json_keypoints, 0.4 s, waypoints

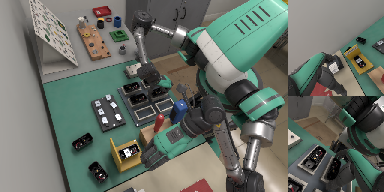R 363 -125 828, 0 2 -100, -100 -2 -1, 87, tips 15 -7 124, 23 96 125, 6 96 125, -10 42 57, -22 41 51. L 570 189 1003, 0 1 -100, -100 -1 0, 96, tips 15 12 123, 21 -106 124, 4 -106 125, -13 -107 122, -28 -104 102. Base. Camera 775 337 1584, -35 -49 -80, -89 45 11
{"right": {"points": [362.2, -127.1, 947.5, 416.5, -123.6, 827.8, 309.1, -125.5, 827.2], "thumb": [15.4, -6.7, 124.0], "index": [23.5, 95.5, 125.4], "middle": [6.1, 95.8, 125.1], "ring": [-9.8, 42.4, 56.5], "little": [-22.0, 41.5, 51.3]}, "left": {"points": [569.6, 187.8, 1122.6, 511.7, 188.6, 1002.5, 627.7, 189.3, 1002.7], "thumb": [15.1, 12.0, 123.1], "index": [21.1, -105.7, 124.2], "middle": [4.0, -106.2, 125.3], "ring": [-12.5, -106.9, 121.5], "little": [-28.1, -104.4, 102.2]}, "base": [0.0, 0.0, 0.000]}

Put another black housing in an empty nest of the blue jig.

{"right": {"points": [362.5, -127.1, 950.5, 419.5, -123.6, 830.8, 306.7, -125.6, 830.2], "thumb": [15.4, -7.7, 124.0], "index": [23.5, 100.6, 125.2], "middle": [6.1, 99.8, 125.0], "ring": [-9.8, 40.3, 64.1], "little": [-20.9, 39.7, 58.6]}, "left": {"points": [569.6, 187.9, 1122.6, 511.7, 188.7, 1002.5, 627.7, 189.4, 1002.7]}, "base": [-0.2, 0.1, 0.000]}
